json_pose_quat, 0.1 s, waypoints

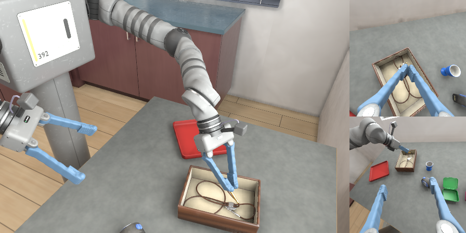R 457 -223 257, 59 50 -64, 56 -82 -12, 124. L 750 -14 118, 54 -21 -82, -35 -94 1, 0. Camera 864 -479 692, -43 67 -60, 84 54 1
{"right": {"position": [0.457, -0.223, 0.257], "rotation": [0.177, -0.871, -0.246, -0.387], "gripper": 0.124}, "left": {"position": [0.750, -0.014, 0.118], "rotation": [0.060, 0.938, -0.168, 0.298], "gripper": 0.000}}

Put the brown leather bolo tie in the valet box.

{"left": {"position": [0.757, -0.017, 0.089], "rotation": [0.057, 0.938, -0.166, 0.298]}}
